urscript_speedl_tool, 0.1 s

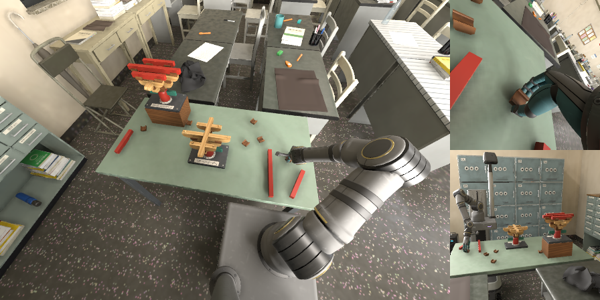R 342 744 435, 0 100 0, 50 0 86, 28, tips 14 18 105, 18 59 105, 4 59 105. Base. Head 10 57. Camera 764, 0 84 55, 100 0 0

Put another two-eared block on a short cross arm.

speedl(in_tool([0.017, -0.009, -0.090, 0.00, 0.00, 0.00]), a=5)
rq_move(211)
set_thumb([0.000, 0.000, 0.000])
set_index([0.000, 0.000, 0.000])
set_middle([0.000, 0.000, 0.000])
set_base([0.000, 0.000, 0.00])
set_head([0.00, 0.00])
